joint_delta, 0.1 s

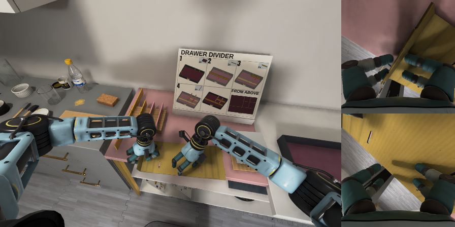R joints 46 23 -69 94 -110 86 -72, 369 0 26, -25 26 -93, 66 -66 -36, 65, tips 19 -41 125, 19 40 125, -19 41 125, -19 -40 125. L joints 61 43 -91 104 -113 87 6, 380 184 -2, -12 16 -98, 51 -84 -20, 17, tips 19 18 107, 19 -15 106, -19 -25 111, -19 15 106. Torso joints 741. Base. Head 10 49. Camera 125 15 619, 65 11 -75, 17 -99 0

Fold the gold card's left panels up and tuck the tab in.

R490499503477512488475516t500500500i500516500m500513501r500500500 L499471507470518518537499t500500501i500500501m500505497r500501501 T499 B500500500
